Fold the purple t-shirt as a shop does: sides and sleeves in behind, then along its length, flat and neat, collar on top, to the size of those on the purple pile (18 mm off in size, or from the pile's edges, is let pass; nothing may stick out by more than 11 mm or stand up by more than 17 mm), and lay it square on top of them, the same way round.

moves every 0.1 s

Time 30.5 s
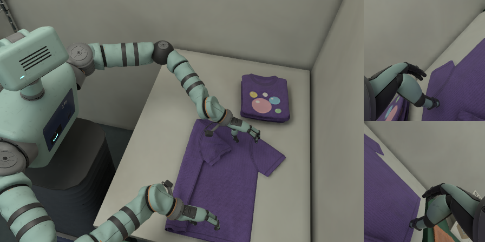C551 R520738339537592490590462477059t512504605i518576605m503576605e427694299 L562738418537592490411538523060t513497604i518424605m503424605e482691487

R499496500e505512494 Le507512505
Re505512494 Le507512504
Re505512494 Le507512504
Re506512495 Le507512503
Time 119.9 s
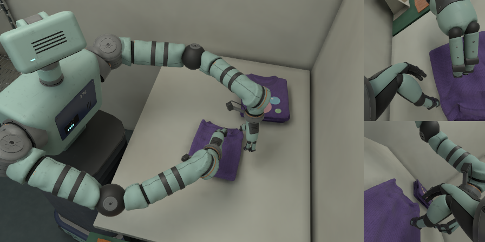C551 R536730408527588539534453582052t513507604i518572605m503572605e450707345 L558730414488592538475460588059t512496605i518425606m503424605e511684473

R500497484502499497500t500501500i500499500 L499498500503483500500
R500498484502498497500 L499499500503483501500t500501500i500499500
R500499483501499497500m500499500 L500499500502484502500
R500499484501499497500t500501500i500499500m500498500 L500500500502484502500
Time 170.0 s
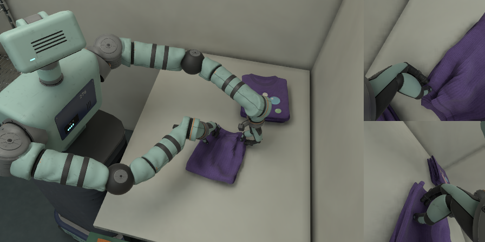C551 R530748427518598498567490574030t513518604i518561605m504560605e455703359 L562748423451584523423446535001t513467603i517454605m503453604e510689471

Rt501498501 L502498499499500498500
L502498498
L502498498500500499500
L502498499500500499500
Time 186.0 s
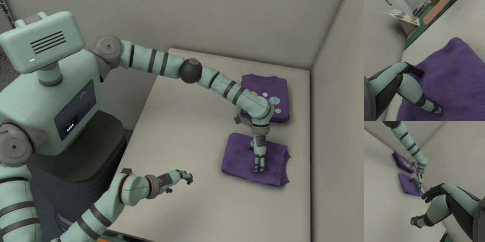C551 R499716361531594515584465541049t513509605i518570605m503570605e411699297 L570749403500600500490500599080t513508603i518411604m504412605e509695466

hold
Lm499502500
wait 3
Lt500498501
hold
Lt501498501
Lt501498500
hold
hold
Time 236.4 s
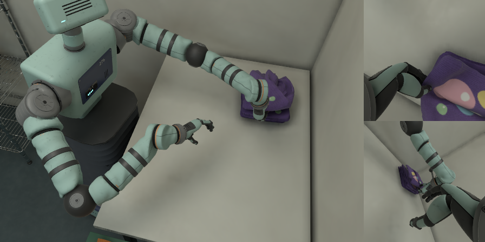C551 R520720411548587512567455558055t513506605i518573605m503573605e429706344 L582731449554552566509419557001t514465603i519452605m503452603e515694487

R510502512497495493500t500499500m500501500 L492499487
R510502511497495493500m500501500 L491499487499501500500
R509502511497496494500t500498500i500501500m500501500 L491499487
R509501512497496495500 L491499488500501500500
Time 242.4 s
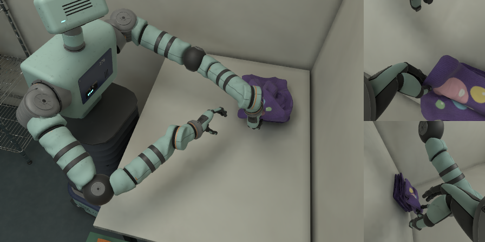C551 R536722425568570521538441572059t513504605i518575605m503576605e440708354 L575727437556555563512420559001t514465603i519452605m503452603e513692480

R507497508505496495500 L499486504
R507496509505496494500 L499486505499500500500
R507496507505497494500 L498486504498500500500
R506496506504497495500 L499488503
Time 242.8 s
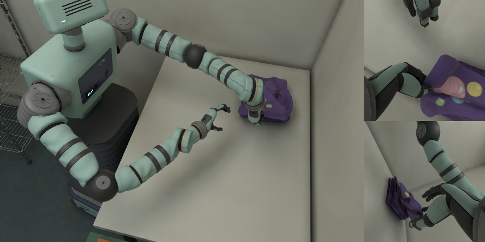C551 R540721428572562531529433569059t513504605i518575605m503576605e444703355 L575721438555557561512422562001t514465603i519452605m503452603e514691482

R505496506504497496500 L499489503499500500500
R504497505503498497500 L498490503499500501500
R502497504502498498500e510483504 L498491502
R500497503e507486503 L498494501499500500500
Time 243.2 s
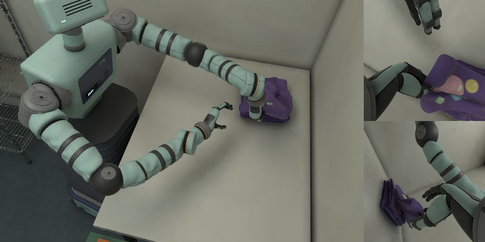C551 R542720430574557536523429566059t513504605i518575605m503576605e448695356 L575718438555558560513423563001t514465603i519452605m503452603e515689483

R499498501
R498498501500500499500
hold
R498499501500500500500
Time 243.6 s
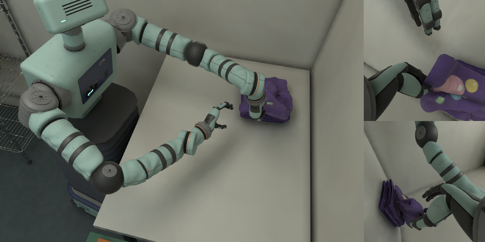C551 R542720431574556537522428566059t513504605i518575605m503576605e449694356 L575718438555558560513423563001t514465603i519452605m503452603e515689483

hold
R499498502500500499500
R499498504500500497500
R500499505501500496500t500502500i499498500m500498500
R500500506501500496500t500500499i499500500m500500501
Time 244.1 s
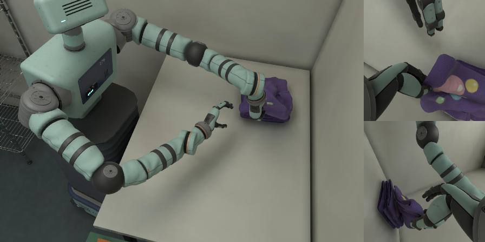C551 R543720432576553537519427566059t513504605i518575605m503575605e449696357 L575718438555558560513423563001t514465603i519452605m503452603e515689483

R501500507500500495500t500502500i500498500m500499500
R502500507500500495500t500499500i500501500
R504500507501500494500t500499500
R505500509501500494500t500499500i500501500
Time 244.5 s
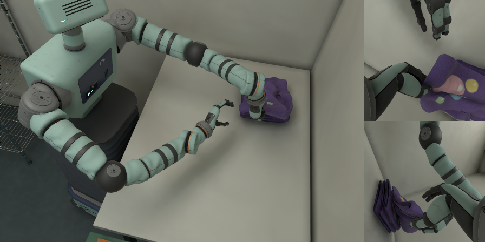C551 R545721435580547538514425565058t513504605i518575606m503574605e450700360 L575718438555558560513423563001t514465603i519452605m503452603e515689483

R506501509501500493500
R507501509501500493500
R507502509501501493500t500504500i500498500m500498500
R508503509500501493500t500501500i500499500m500499500 L498498501
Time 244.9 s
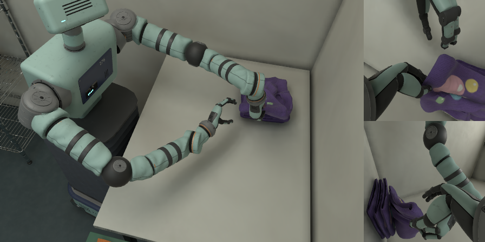C551 R548722439584538538506423564057t513505605i518575605m503574605e453703366 L575718438555558560513423563001t514465603i519452605m503452603e515689483

R509503509501500493500t500503500i500498500m500499500
R509502510501500493500t500499500i500501500
R509502509501500494500i500499500
R510502508500500495500t500501500i500498500m500499500
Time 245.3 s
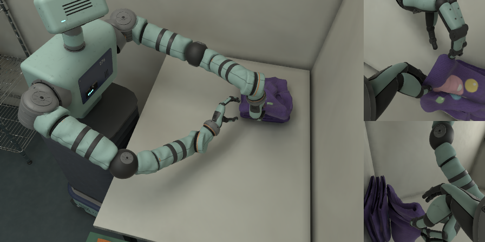C551 R553723443588529539498422563055t513506605i518574606m503573605e456705374 L575718439555558560513423563001t514465603i519452605m503452603e515689483

R511502508t500504500
R511502507t500501500m500498500
R511502506t500502500i500498500
R511502505t500506500i500495500m500497500
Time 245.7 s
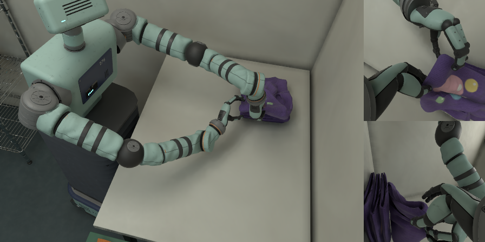C551 R559725446588527539496422563051t513508605i518572605m503572605e460704384 L575718439555558560513423563001t514465603i519452605m503452603e515689483

R510502504t500501500i500499500m500499500
R507501503t500499500
hold
R499498500
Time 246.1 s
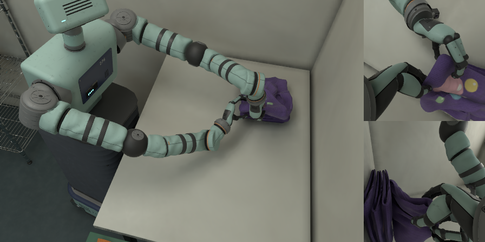C551 R563726447588527539496423563048t513509605i518570605m503570605e462704392 L575718439555558560513424563001t514465603i519452605m503452603e515689483

hold
hold
hold
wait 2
R496497499
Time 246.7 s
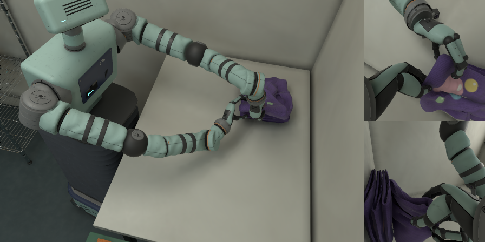C551 R563726447588527539496423563049t513508605i518570605m503570605e462704392 L575718439555558560513424563001t514465603i519452605m503452603e515689483

hold
hold
hold
Rt500501500
R497498501t500505500i500497500m500498500
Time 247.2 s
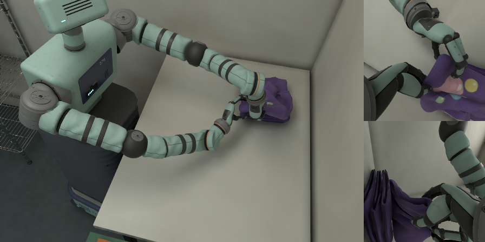C551 R563726447588527539496423563049t513509605i518570605m503570605e462704391 L575718439555558560513424563001t514465603i519452605m503452603e515689483

Rt500501500i500498500
Rt500503500i500497500
Rt500510499i500493500m500496500
Rt500502500i500498500m500499500
Rt500506499i500495499m500496499
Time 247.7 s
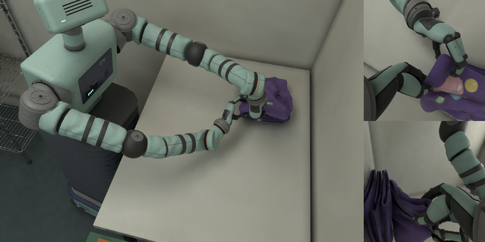C551 R562726447588527539496423563035t513517604i517563605m503566605e462704391 L575718439555558560513424563001t514465603i519452605m503452603e515689483

R497498500t500499500i500499500m500499500
Rt500505499i500496499m500498500
R497498500t500500501i500499500
Rt500501500
R497498500t500507499i500495500m500497500
Rt500502500i500497500m500496500
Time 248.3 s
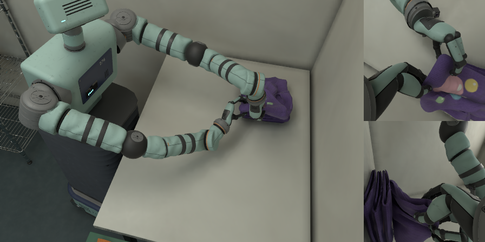C551 R562726447588527538496423563028t513521604i517559605m503563605e462704390 L575718439555558560513424563001t514465603i519452605m503452603e515689483

Rt500501500m500496500
R497498501t500500501m500500501
Rt500507498i500495499m500499499
R497497500t501514496i500491498m500496499
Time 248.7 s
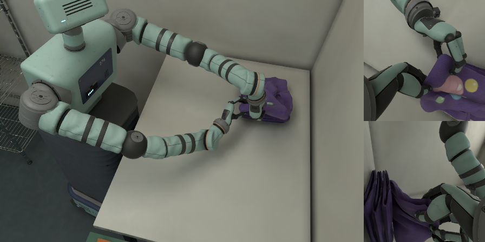C551 R562726447588527539496423563025t513522604i517558605m503561605e462704390 L575718439555558560513424563001t514465603i519452605m503452603e515689483

hold
Rt500505499i500497500
Rt500502500i500498500
Rt500506499i500495499m500497500
Rt501508498i500494498m500496499
Ri500494498
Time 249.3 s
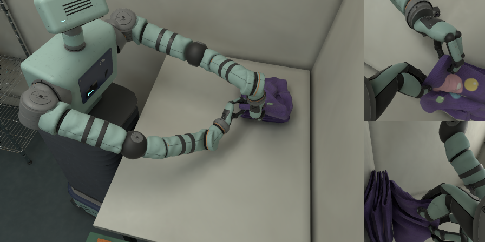C551 R562726447588527539496423563006t514533602i518550604m503555604e462704390 L575718439555558560513424563001t514465603i519452605m503452603e515689483

Rt501508497i500494498m500497499
hold
Ri499493498m500498500
hold
Rm500498500
Rt500508497
Rt500509497i500492498m500498499
Rm500498499
Rm500497499
hold
Ri500492497
Rt501510496
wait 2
R497499499500500501500 L498500500
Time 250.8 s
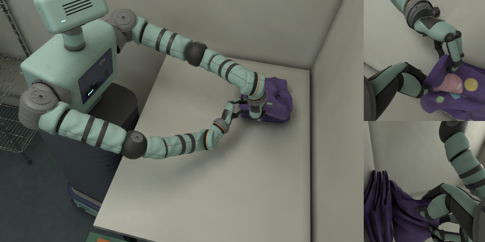C551 R562726447588527539496423563005t514533602i518549604m503552604e462704390 L575718439555558560513424563001t514465603i519452605m503452603e515689483

R497500499500499503500 L498502500
R496500498499498505500 L497503500501500500500
R496500497499497505500 L497504500
R496501497499497506500 L498506499502500499500
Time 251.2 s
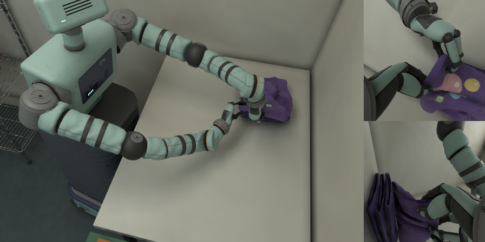C551 R561728446585534541500423564005t514533602i518549604m503552604e462703388 L575720438555558560513423562001t514465603i519452605m503452603e514690483

R496501498498496507500 L498506499
R496501498498496508500 L497506499501501499500
R496501497498496508500 L497508499
R496501497499496508500 L498508500502500500500
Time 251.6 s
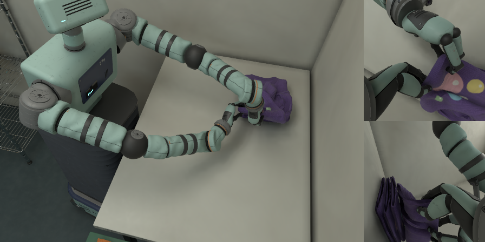C551 R560729446577545545505425566005t514533602i518549604m503552604e463698387 L575724438556556561512421561001t514465603i519452605m503452603e514692482

R496502497499496508500 L498508499502500500500
R496502497498496508500 L497507499
R496501497498496508500 L497507500501501499500
R496500498499497507500 L498506500
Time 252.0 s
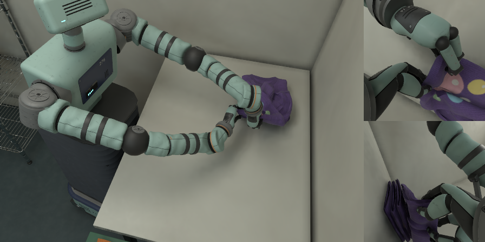C551 R559731444569554548510427568005t514533603i518549604m503552604e465694387 L575728437557554562512420559001t514465603i519452605m503452603e513693481

R496500499499498506500 L498505499501500500500
R496500498499498505500 L498503500502500500500
R497500498499498504500 L498502500
hold
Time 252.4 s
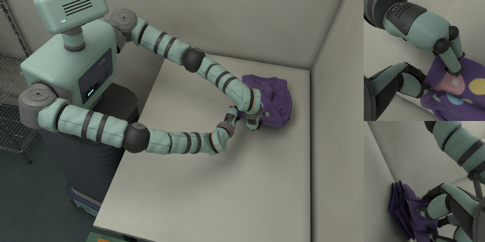C551 R559732444563560549513429569005t514533603i518549604m503552604e465692389 L575730437557553563512419557001t514465603i519452605m503452603e512693479

R497498500
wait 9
Lm500502500
Lt500489496i498509497
Lt500493497i499507498m500501500
L498499500t499501500i499501500m500498501
R497498500 Lt499507501i500496500m500496501
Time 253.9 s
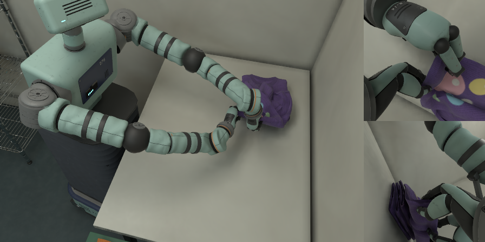C551 R559732444563560549513429569005t514533603i518549604m503552604e465692389 L575730437557553563512419557002t513466603i518452605m503452604e512693479

R497499500 L497498500t499508501m500496501
Lt500508501i500496500
Lt500504500i500498500
Lt500501500
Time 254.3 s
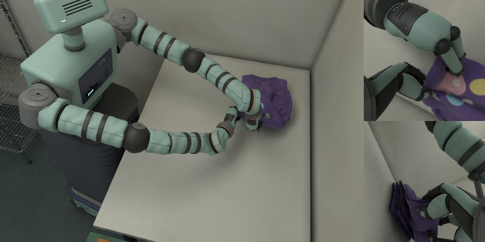C551 R559733444563560549513429569005t514533603i518549604m503552604e465692389 L575730437557553563512419557015t513475604i518447605m503448605e512694479

Lt500502500i500498500m500497500
L498498500
Lt500503500i500497500m500497500
L498499500t500504500i500496500m500496500
R497499500 L498499500500501499500t500502500i500497500m500497500
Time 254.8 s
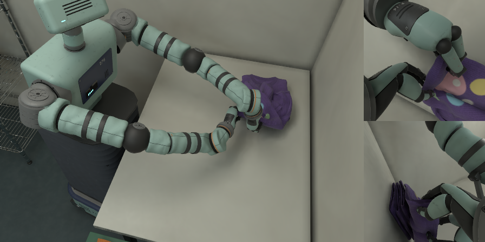C551 R559733444563560549513429569005t514533603i518549604m503552604e465692389 L575731436557553563512419557021t512478604i518444605m503444605e512693479

L498499499501501499500t500505500i500494500m500494500
L498499498501501499500t500502500i500498500m500498500
L498499498501501499500t500507500i500493500m500493500
R498499500 L499500498501501499500t500503500i500498500m500498500
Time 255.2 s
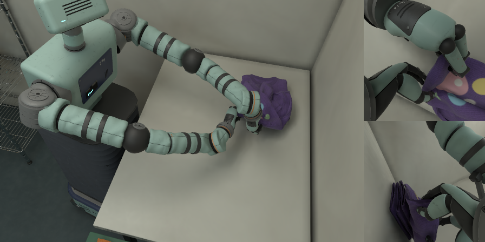C551 R559733444563560549513429569005t514533603i518549604m503552604e465692389 L575731435558552563512418556030t512481604i518439605m503439605e512693478

L499500498501501499500t500507500i500494500m500493500
R497499500 L499500499501502499500t500502500i500499500m500499500
L500500499501503498500t500507500i500494500m500494500
L501501500501503497500t501502500i500498500m500499500
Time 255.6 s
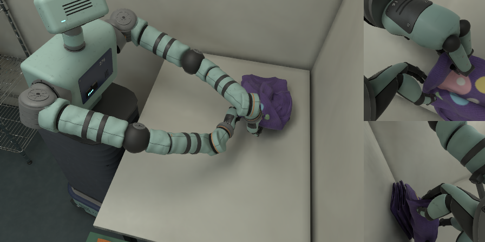C551 R559733444563560549513429569005t514533603i518549604m503552604e465693389 L576732434561549562512417554040t512487604i518434605m503434605e511693477

R497499500 L502501500502503497500t501507500i500493500m500493500
L503502500502504497500t500502500i500498500m500498500
L504502499501504497500t500507500i500494500m500494500
R498499500 L505501500501504497500t500502500i500498500m500499500
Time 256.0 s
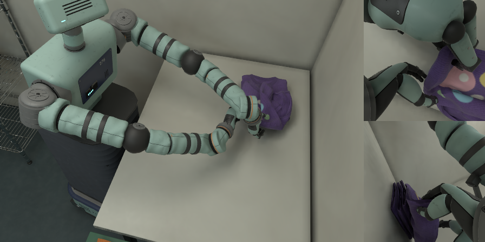C551 R558734444563560549513429569005t514533603i518549604m503552604e465693389 L579733434566545560511415552050t513492604i518429605m503429605e511694476

L504501500502504497500t500507500i500493500m500493500
L504501500502504497500t500502500i500498500m500498500
L504500500501504497500t500507500i500493500m500493500
R497498500 L504499501501503498500t500503500i500498500m500497500
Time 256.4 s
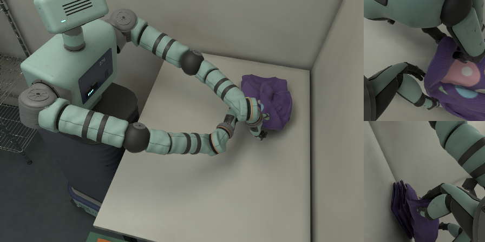C551 R559734444563560549513429569005t514533603i518549604m503552604e465693389 L582734433572541557511413549061t513497605i518424606m503424606e511694476

R497499500 L504500502501503498500t500506500i500495500m501495500
L504500503500503498500t500503500
L504499504500503498500t500503500i500497500m500497500
L504499504501503498500
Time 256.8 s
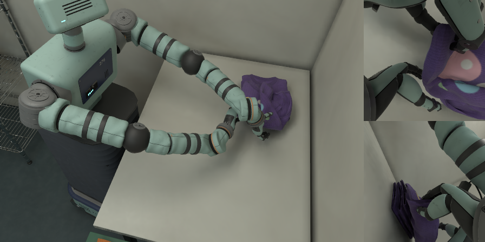C551 R559734444563560549513429569005t514533603i518549604m503552604e465694390 L585735434575538554510413548071t513503605i518419606m504419606e511694477

R497498500 L504499505501503498500
L504499505500503498500t500501500i500499500m500499500
R497499500 L504499505500503498500
L503499505501503498500
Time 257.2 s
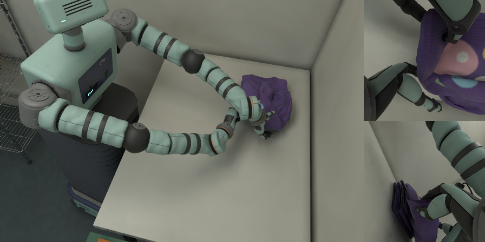C551 R558735444563560549513429569005t514533603i518549604m503552604e465694390 L588735436579536551510412546074t512504605i518417605m503418606e512695479

L501498503
hold
hold
hold
hold
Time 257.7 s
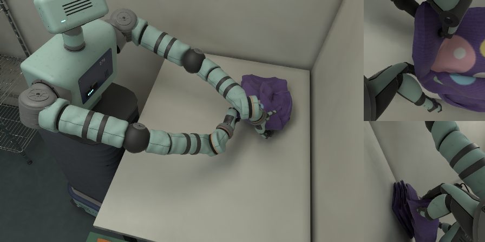C551 R558735444563560549513429569005t514533603i518549604m503552604e465694390 L589735436580534550510412546074t512504605i518417605m503418606e512695480

hold
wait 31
L498501501
L498503501
L499504501501500500500t500495501i500503501m500501500
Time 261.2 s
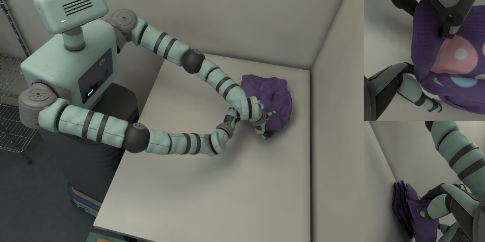C551 R558735444563560549513429569005t514533603i518549604m503552604e465694390 L589737436580534550510412545074t512504605i518417606m503418606e512695480

L499504502502500500500t500499500i500501500
L498503502502500499500t500496501i500502501
L498501503t500501499i500500499
L498500504501500500500t500498500i499500500m500501500
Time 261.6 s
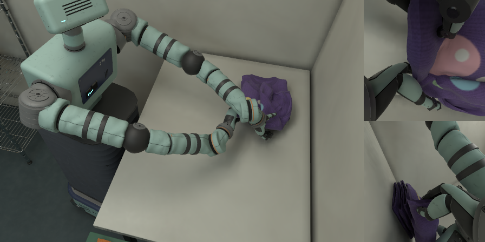C551 R558735444563560549513429569005t514533603i518549604m503552604e465694390 L589739437580533550509410543069t513501605i518419606m503419606e511696478

L498500505502500500500t500494501i500503501m500503500
L498499506t500501500i500499500m500500499
L499499507t500497500i500503500m500501500
L499499508501500500500t500503499i500498499
